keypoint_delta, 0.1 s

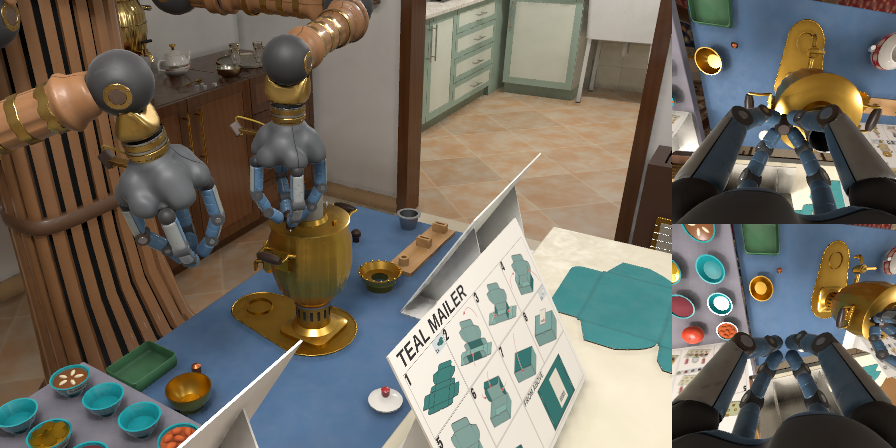R -233 464 852, 14 96 22, 97 -18 17, 13, tips 0 -16 179, 17 0 179, 0 17 179, -16 0 179. L -97 504 1058, -4 100 4, -31 -5 95, 21, tips 0 20 178, 20 0 178, 0 -20 178, -20 0 178. Base. Camera 1504, -1 45 89, 100 2 0

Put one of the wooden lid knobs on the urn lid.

R500500501505499500496501498t500500500i500500500m500500500r500500500 L504503505500501480488498508t500490494i484500491m499517490r517500490 B500500500
